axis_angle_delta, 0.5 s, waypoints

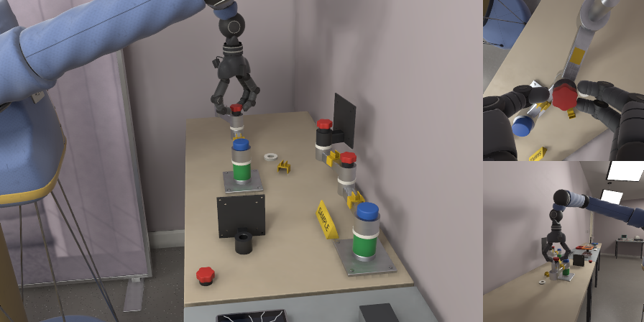R 693 99 166, 0 -2 -100, 85 53 -2, 40, tips 0 -32 158, 15 30 160, -15 30 160. Base. Camera 446 -1354 712, 16 88 -44, 98 -19 -3

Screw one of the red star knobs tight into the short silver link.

position: 0.2 -0.2 0.0; rotation: 0.01 0.02 1.00 56.0; gripper: 4.2; thumb: 0.0 0.0 0.0; index: 0.0 0.2 0.0; middle: 0.0 0.1 0.0
base: 0.1 0.0 0.0
